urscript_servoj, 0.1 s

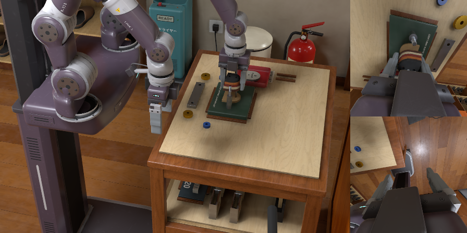R joints -3 -13 29 125 0 40 3, 299 -175 194, -1 0 -100, 0 -100 0, 94. L joints 1 21 32 95 0 32 -91, 439 196 86, 0 0 -100, -100 1 0, 54. Torso joints 683. Base. Camera 659 -1408 1162, -20 77 -60, 97 25 -1
servoj([-0.0586, -0.2305, 0.5020, 2.1764, -0.0022, 0.6986, 0.0604]) # right
rq_move(0) # right
servoj([0.0183, 0.3699, 0.5608, 1.6508, 0.0012, 0.5634, -1.5968]) # left
rq_move(108) # left
set_torso([0.683])
set_base([0.000, 0.000, 0.0000])

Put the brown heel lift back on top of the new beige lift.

servoj([0.0192, 0.3743, 0.5633, 1.6495, 0.0013, 0.5579, -1.5978]) # left
rq_move(135) # left
